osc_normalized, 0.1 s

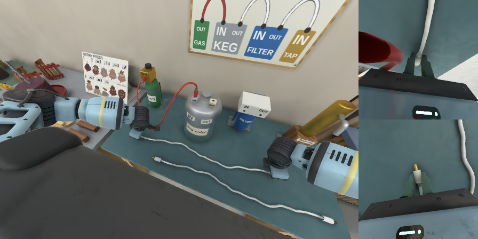R 476 -314 26, 3 -37 -93, -100 -8 0, 17. L 423 378 27, 1 36 -93, -100 -8 -4, 17. Base. Camera 169 28 605, 60 23 -77, 37 -93 0

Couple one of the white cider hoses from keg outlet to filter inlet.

[0.019, 0.048, 0.062, 0.004, -0.008, 0.060, 1.00, -0.108, -0.025, 0.022, -0.014, -0.082, 0.061, 1.00, 0.000, 0.000, 0.000]
